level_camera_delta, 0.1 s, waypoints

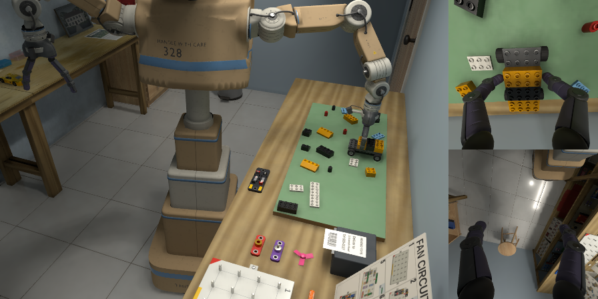R -523 488 1038, 0 100 0, 99 0 -12, 126, tips 0 -74 146, 0 74 147. L 551 823 1251, -1 100 0, 36 1 93, 67, tips 0 42 145, 0 -42 146. Base. Camera 892, 0 57 82, 100 0 0

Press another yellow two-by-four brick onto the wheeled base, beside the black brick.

R500500500500500500500 L500500500500500500506t500503500i500497500 B500500500
